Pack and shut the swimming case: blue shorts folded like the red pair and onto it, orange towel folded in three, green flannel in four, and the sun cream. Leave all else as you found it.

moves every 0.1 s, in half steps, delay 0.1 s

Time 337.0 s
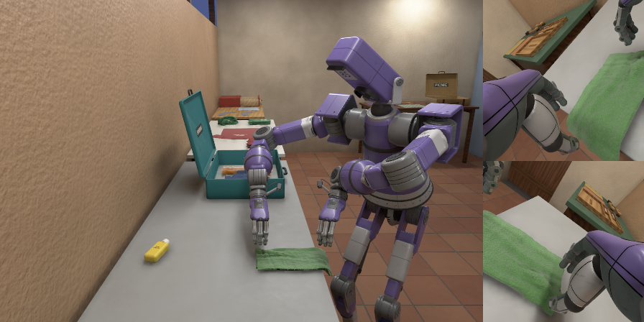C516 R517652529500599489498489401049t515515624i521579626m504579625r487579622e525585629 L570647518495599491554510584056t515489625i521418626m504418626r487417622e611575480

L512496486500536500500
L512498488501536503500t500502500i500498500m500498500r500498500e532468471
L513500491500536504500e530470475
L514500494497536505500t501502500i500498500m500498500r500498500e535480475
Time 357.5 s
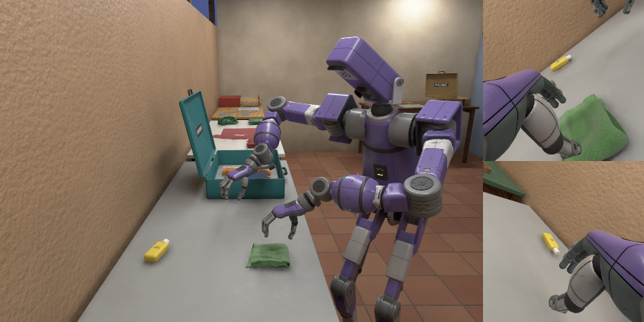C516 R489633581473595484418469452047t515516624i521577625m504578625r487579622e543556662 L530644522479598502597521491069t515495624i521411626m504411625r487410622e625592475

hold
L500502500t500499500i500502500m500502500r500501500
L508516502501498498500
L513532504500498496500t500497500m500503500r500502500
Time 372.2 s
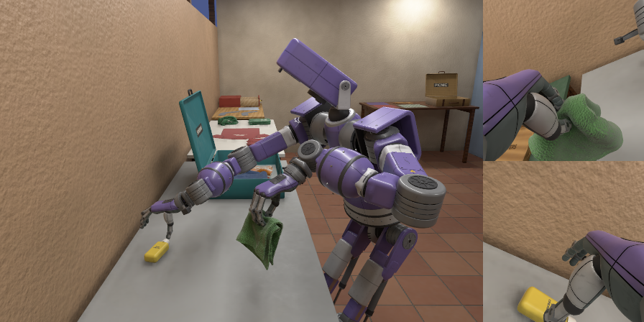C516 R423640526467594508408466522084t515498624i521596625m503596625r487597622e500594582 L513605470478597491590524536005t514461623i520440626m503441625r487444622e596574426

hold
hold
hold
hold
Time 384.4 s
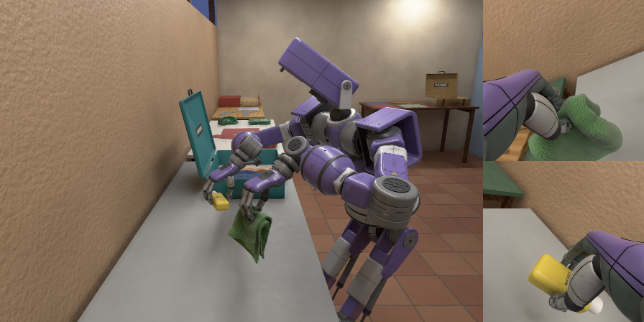C516 R478619539487599495408486463045t515517624i521577625m504577625r488576622e505588625 L506604477480598492591521536005t514461623i520440626m503441625r487445622e583577430

B498494498
B498492497
B497490497
B496489497
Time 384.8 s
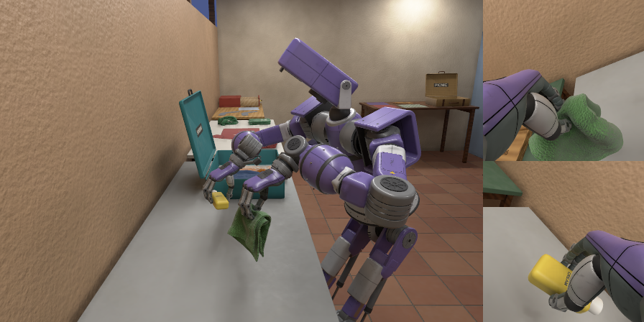C516 R478619541487599495408486463045t515517624i521577625m504577625r488576622e505588628 L506604479480598492591521536005t514461623i520440626m503441625r487445622e582577432

B496487496
B496485495
B495482494
B494480493
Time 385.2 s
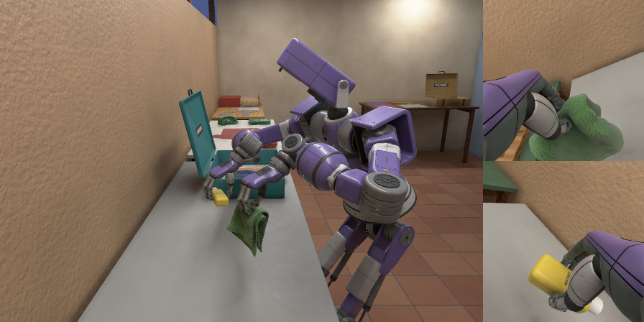C516 R478619549487599495407486465045t515517624i521577625m504577625r488576622e506588635 L504604487480598493591521535005t514461623i520440626m503441625r487445622e580577438

B493479493
B493478493
B492476492
B492474492
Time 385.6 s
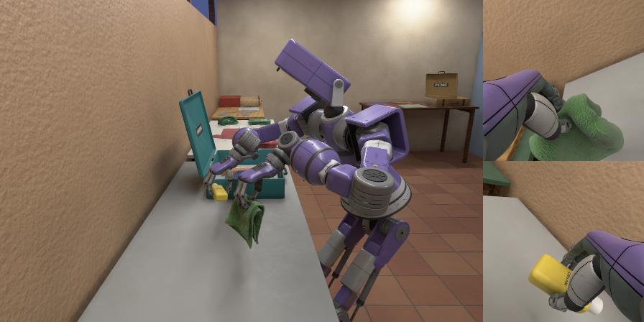C516 R477619561487599495407486467045t515517624i521577625m504577625r488576622e507588647 L502604498480598493592521533005t515461623i520440626m503441625r487445622e577577448

B492473491
B491471490
B490470490
B490468490
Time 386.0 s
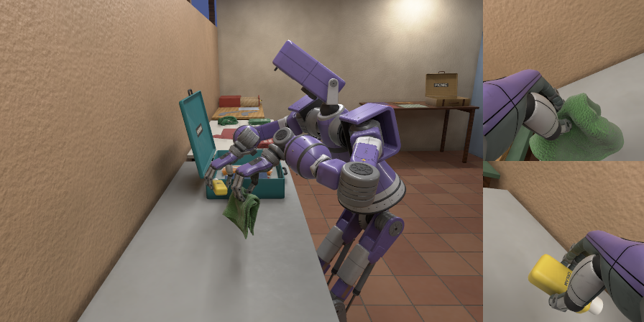C516 R476619577487599496406486469045t515517624i521577625m504577625r488576622e508588661 L500604513480598494593521530005t515461623i520440626m503441625r487445622e573577461

B490467489
B489466489
B489465489
B489463488
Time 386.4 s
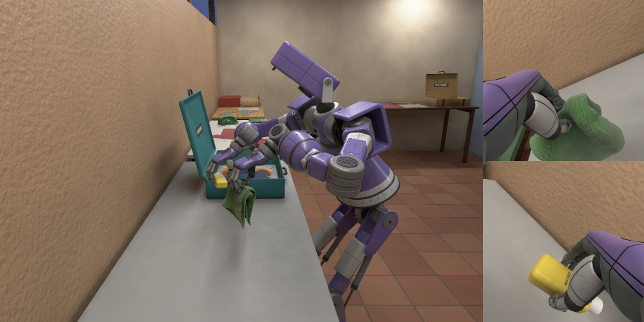C516 R476619596487599496405486472045t515517624i521577625m504577625r488576622e511588679 L497604532480598494594521527005t515461623i520440626m503441625r487445622e569577477

B489463487
B488462487
B487461488
B487461488
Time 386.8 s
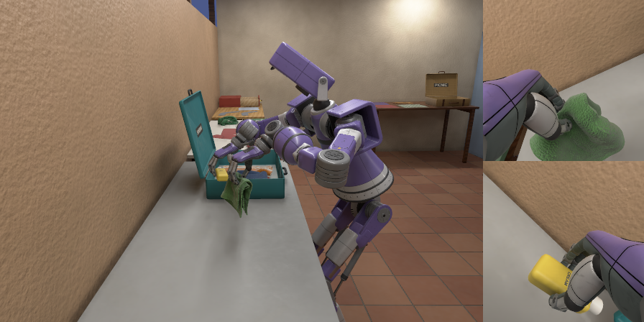C516 R476619617487599496404486476045t515517624i521577625m504577625r488576622e514588700 L495604553480598495595521524005t515461623i520440626m503441625r487445622e565577496

B488461487
B488459486
B487459486
B487459487
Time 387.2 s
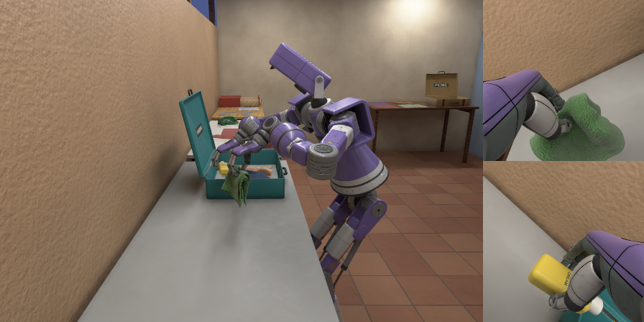C516 R478619637486599497403486479045t515517624i521577625m504577625r488576622e519588721 L495604572479598496596521521005t515461623i520440626m503441625r487445622e562577515

B487459487
Rt499518496r500497500 B487459487
B487459486
B487459486
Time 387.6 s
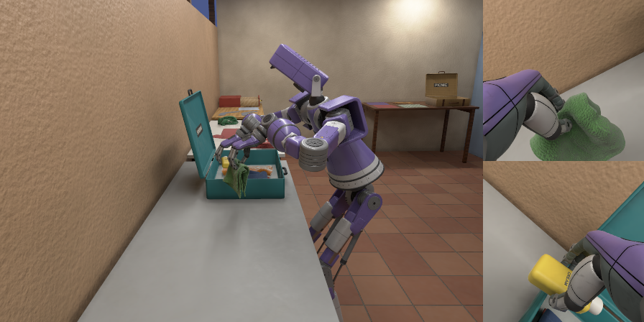C516 R480619661486599497402486483045t515517624i521577625m504577625r488576622e525588743 L494604595479598496596521517005t515461623i520440626m503441625r487445622e559577535

B487460487
B487460487
B488461487
B488462487
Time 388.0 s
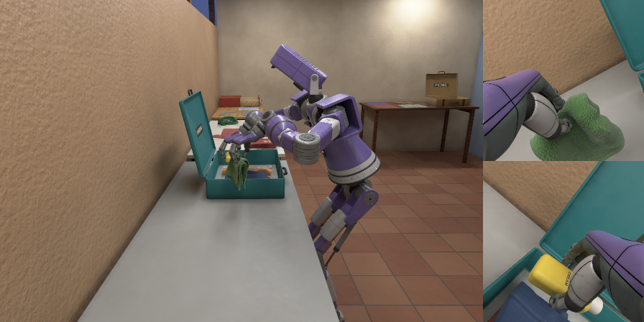C516 R484619687486599498402486487045t515517624i521577625m504577625r487576622e531588764 L495604621479598497597521512005t516461623i520440626m503441625r487445622e557577556

B488463488
B488463488
B489464488
B489464488
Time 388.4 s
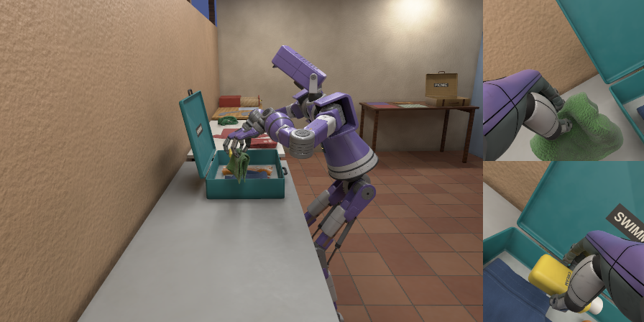C516 R488619708486599499401486491045t515517624i521577625m504577625r487576622e538588784 L496604642479598498597521509005t516461623i520440626m503441625r487445622e556577574

B490466489
B490467490
Lt503473487 B490469490
B490469490
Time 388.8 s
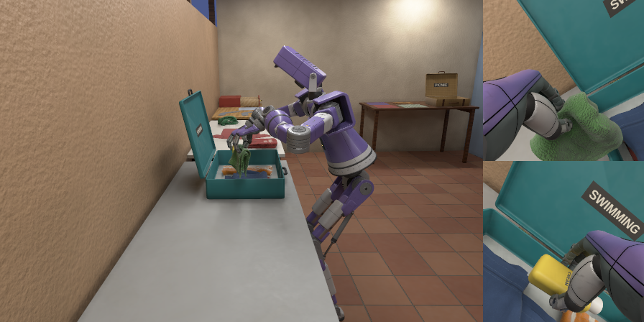C516 R491619726486599499401486494045t515517624i521577625m504577625r487576622e545588801 L498604659479598499598521506005t516461623i520440626m503441625r487445622e556577591

B491471490
Li500520492 B492473491
B492474491
B492476492
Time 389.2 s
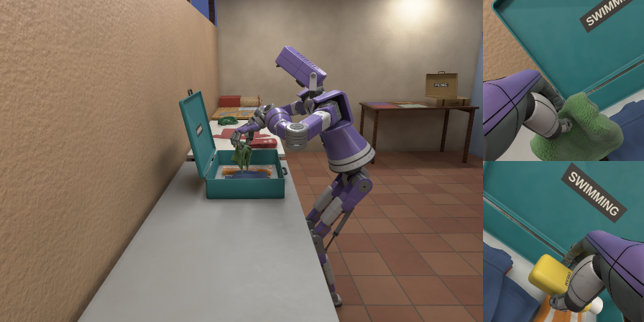C516 R495619743486599499401486497045t515517624i521577625m504577625r487576622e551588816 L500604675479598499598521503005t516460623i520440626m503441625r487445622e556577606

Rt501518497 B493478493
B494479494
B494481494
B495483494
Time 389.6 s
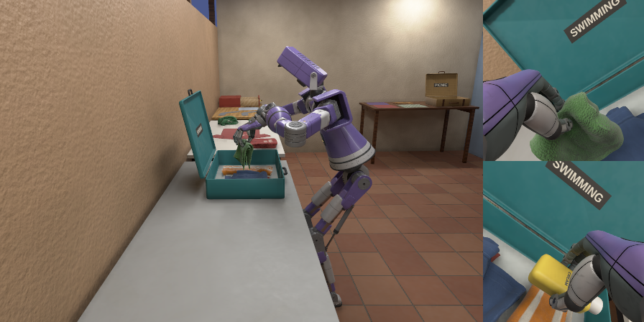C516 R499619757486599500401486499045t515517624i521577625m504577625r487576622e556588828 L503604689479598500598521500005t516460623i520440626m503441625r487445622e557577617

B495485495
B496487496
B497489496
B497491497
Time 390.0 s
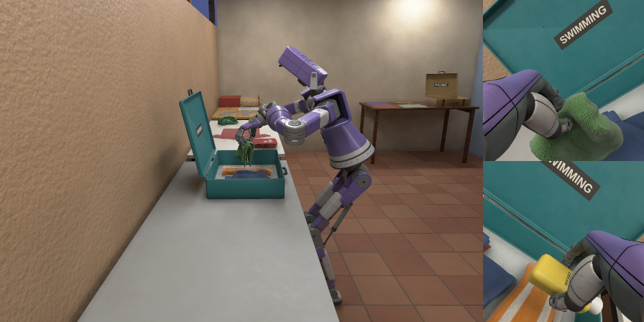C516 R502619765486599500401486501045t515517624i521577625m504577625r487576622e560588835 L504604698479598500598521499005t516460623i520440626m503441625r487445622e557577625

B498493498
B498495498
B499497499
hold
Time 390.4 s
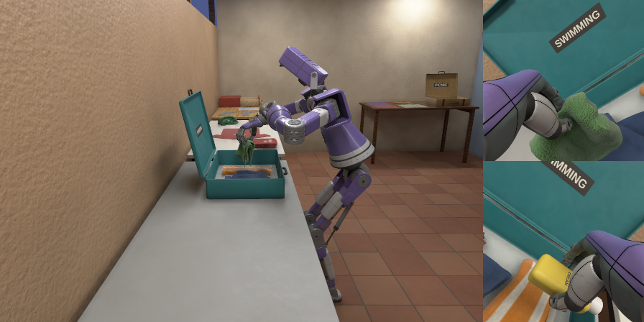C516 R503619770486599500401486502045t515517624i521577625m504577625r487576622e562588839 L505604702479598500598521498005t517460623i520440626m503441625r487445622e557577629

hold
hold
hold
hold
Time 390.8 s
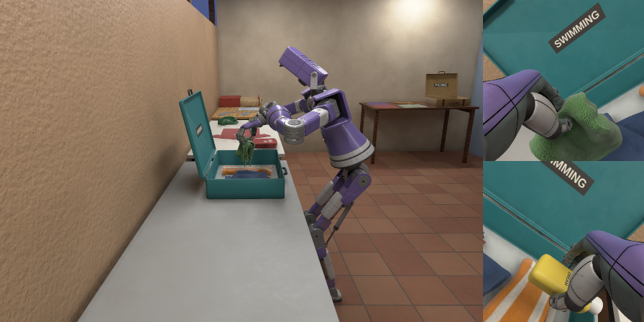C516 R503619770486599500401486502045t515517624i521577625m504577625r487576622e562588839 L505604702479598500598521498005t517460623i520440626m503441625r487445622e557577629

hold
hold
hold
hold
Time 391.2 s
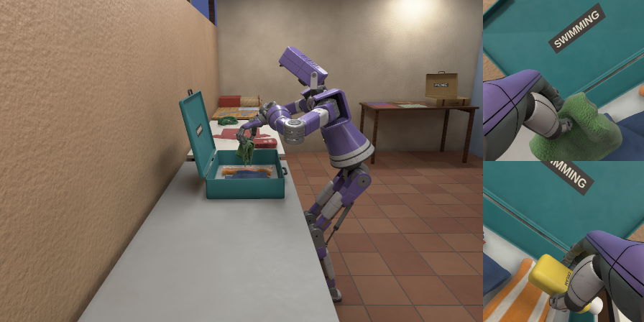C516 R503619770486599500401486502045t515517624i521577625m504577625r487576622e562588839 L505604702479598500598521498005t517460623i520440626m503441625r487445622e557577629

hold
hold
hold
hold
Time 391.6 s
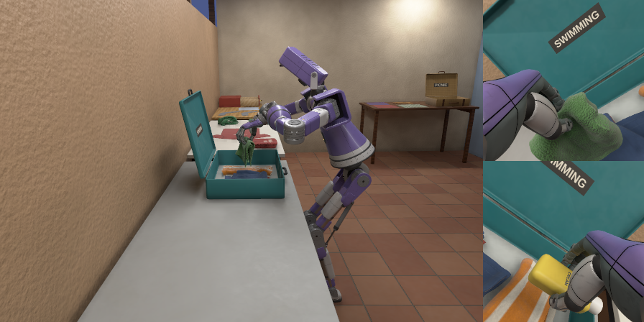C516 R503619770486599500401486502045t515517624i521577625m504577625r487576622e562588839 L505604702479598500598521498005t517460623i520440626m503441625r487445622e557577629

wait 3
L512516499499500493500
L521530499500500487500
L525538499499500484500
L525538499500500482500r500502500
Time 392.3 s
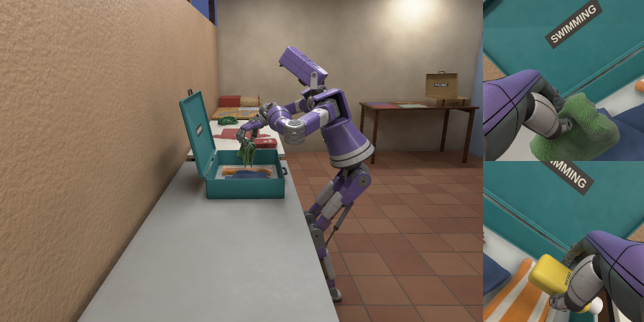C516 R503619770486599500401486502045t515517624i521577625m504577625r487576622e562588839 L507607702484599500599516498005t517461623i520440626m503441625r487446622e558578629

L522538500501500480500
L521540497501500480500m501509496
L521540499500500482500
L521540499499500484500
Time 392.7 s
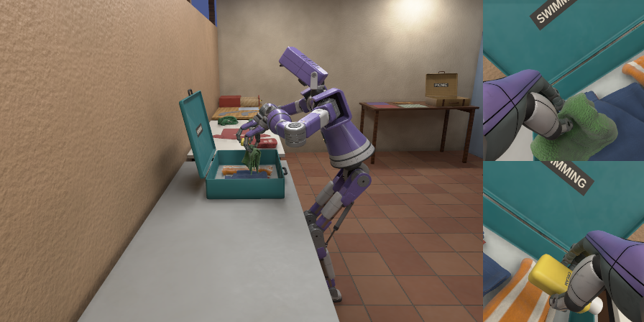C516 R503619770486599500401486502045t515517624i521577625m504577625r487576622e562588839 L513616702497600500600503498005t517461623i520440626m503442625r487447622e559580629

L518540500500500487500t502472487m501509496
L518540500500500491500
L516544499499500493500e508510497
L513542500499500493500
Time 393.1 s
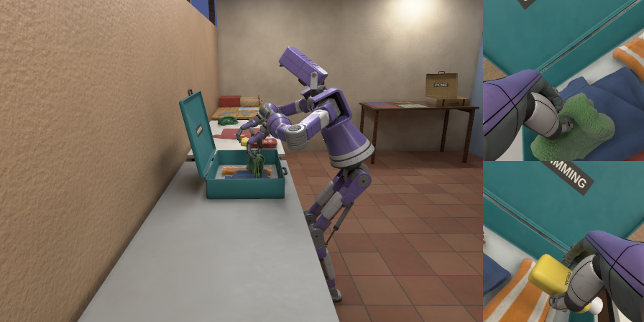C516 R503619770486599500401486502045t515517624i521577625m504577625r487576622e562588839 L517623702506600500600494498005t517461624i520440626m504442625r487447622e560583629

L509526500501500494500
hold
hold
Lt502471486
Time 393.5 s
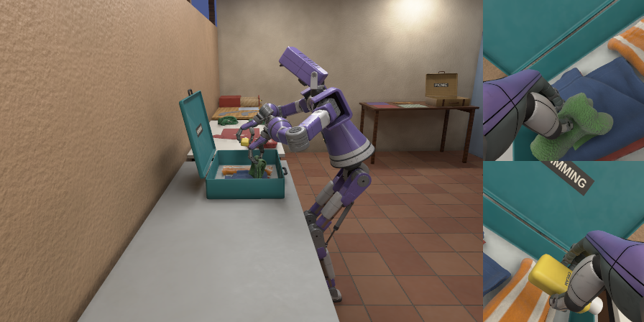C516 R503619770486599500401486502045t515517624i521577625m504577625r487576622e562587839 L519630702511599500599489498005t517461624i520440626m504442625r487447622e561585629

hold
hold
hold
L497500501
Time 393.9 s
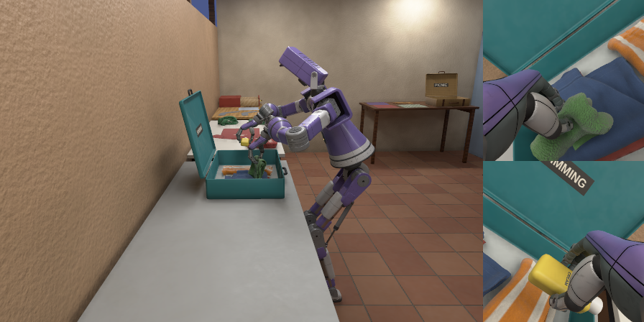C516 R503619770486599500401486502045t515517624i521577625m504577625r487576622e562587839 L519630702511599500599489498005t517461624i520440626m504442625r487447622e561585629

hold
hold
hold
hold
